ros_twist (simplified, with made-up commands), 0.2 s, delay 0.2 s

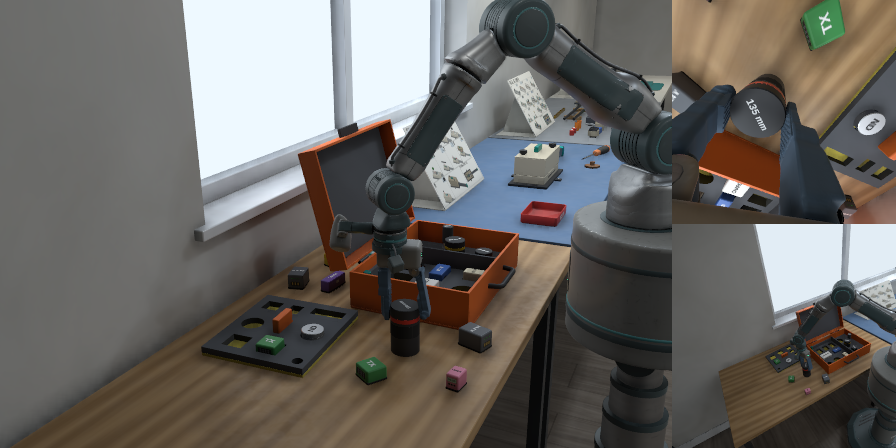R 379 468 85, 0 0 -100, 91 40 0, 58. Base. Camera -278 1491 685, 58 -75 -32, -80 -60 -3

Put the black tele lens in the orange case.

twist: {linear: {x: 0.054, y: -0.131, z: 0.172}, angular: {x: 0.01, y: -0.02, z: 0.61}}
gripper: {position: 0.048}
cmd_vel: {linear: {x: 0.000, y: 0.000}, angular: {z: 0.00}}
